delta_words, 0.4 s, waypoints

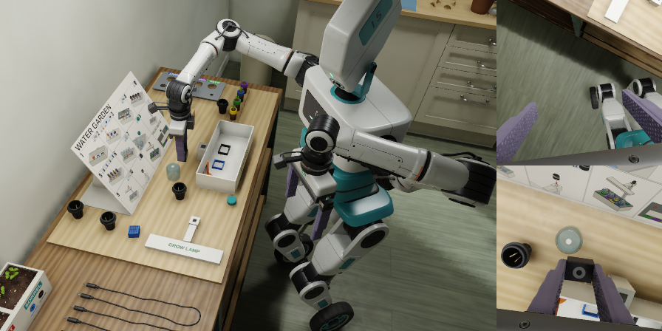R -165 1034 1070, 0 100 0, 8 0 100, 39. L 185 817 651, 0 100 0, -37 0 93, 128. Base. Camera 1148, 4 71 70, 100 -6 0

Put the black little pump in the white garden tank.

R right 0 cw 1 close 4 L right 0 tipaway 0 B500500374
